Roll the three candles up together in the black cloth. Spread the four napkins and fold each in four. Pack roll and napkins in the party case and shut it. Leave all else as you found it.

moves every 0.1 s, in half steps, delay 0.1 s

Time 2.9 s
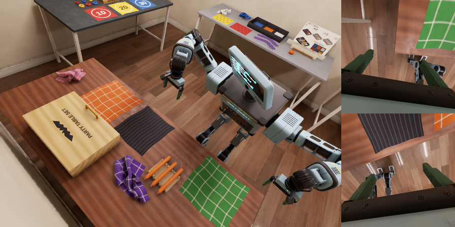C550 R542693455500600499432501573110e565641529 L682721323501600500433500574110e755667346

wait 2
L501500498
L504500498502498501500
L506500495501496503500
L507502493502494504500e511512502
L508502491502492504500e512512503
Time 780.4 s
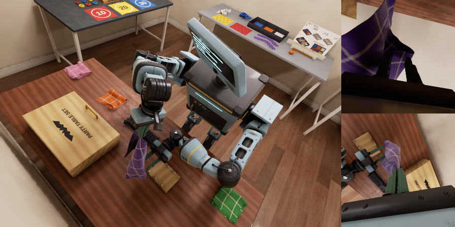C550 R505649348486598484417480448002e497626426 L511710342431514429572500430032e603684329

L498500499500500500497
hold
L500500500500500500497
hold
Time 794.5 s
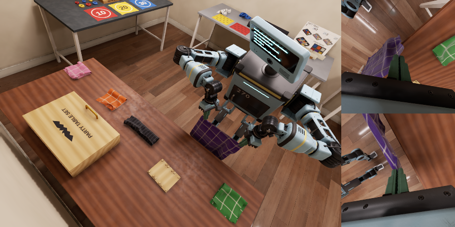C550 R597709423512597481415500447002e551658500 L644711383485599503485501401001e723658350

R496562495503498499500 L495562494503500499500
R493562493 L494562491504500498500
R487554487501502498500 L488554485
R480550479504500498500 L481550478502500497500
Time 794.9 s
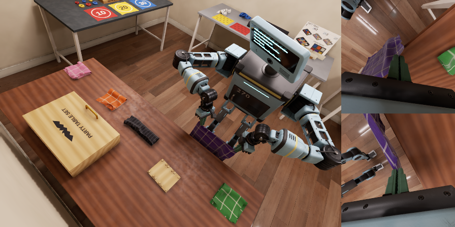C550 R596721421512598482416501446002e551663499 L643723382486599505485503401001e722663350

R476544474505500496500 L477544473503500495500
R476536472505500496500 L476534472504500498500
R476526474 L477524473504500498500
R482516480501500498500 L483516479
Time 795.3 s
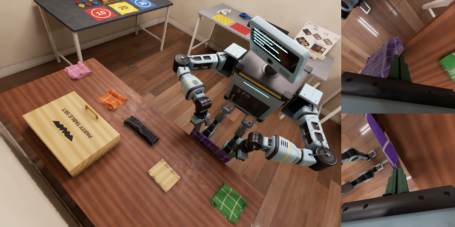C550 R591731416515598486415505447002e552668495 L638733376488599508485506401001e718669351

R487510487 L487510487e490496500
Re500496493 L495506494e494496501
R498502499
hold
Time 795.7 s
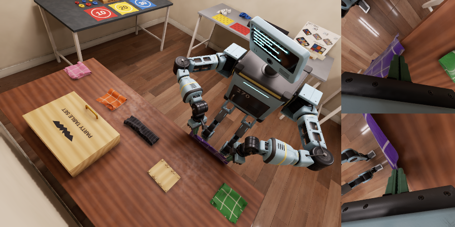C550 R588734413516598486416507447002e553670493 L635736373489599509485507401001e716669351

hold
hold
hold
hold
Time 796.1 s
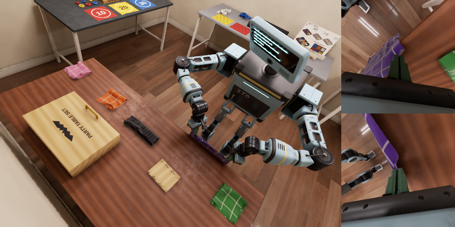C550 R588734413516598486416506447002e553669493 L635736373489599508485507401001e716669351

L498498499
hold
hold
hold
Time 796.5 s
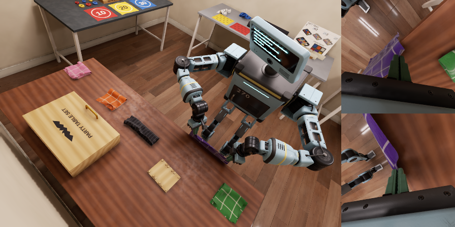C550 R588734413516598486416506447002e553669493 L635736373489599508485507401001e716669351

hold
hold
hold
hold
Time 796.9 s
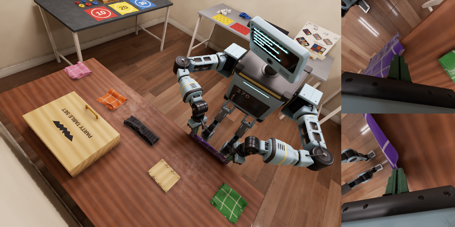C550 R588734413516598486416506447002e553669493 L635736373489599508485507401001e716669351

hold
hold
hold
hold
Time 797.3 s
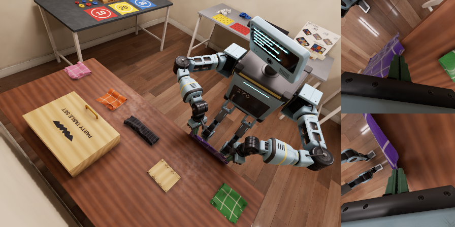C550 R588734413516598486416506447002e553669493 L635736373489599508485507401001e715669351

hold
hold
hold
hold
